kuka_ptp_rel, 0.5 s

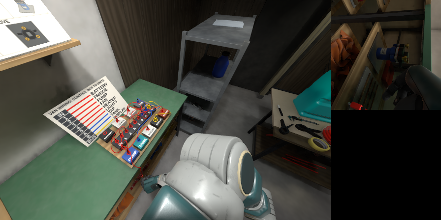R joints -40 14 -11 103 74 -18 -141, 264 -92 718, 71 -12 -70, 17 99 0, 13, tips 15 27 124, 15 66 126, 7 43 74, -10 40 66, -21 39 59. Torso joints 803. Base. Head -54 49. Camera 95 -66 1521, 39 -53 -76, -80 -59 0

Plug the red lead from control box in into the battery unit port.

PTP_REL {A1 3.22, A2 -0.23, A3 -1.86, A4 -4.41, A5 3.72, A6 1.38, A7 -3.58}
GRIP(12.3)
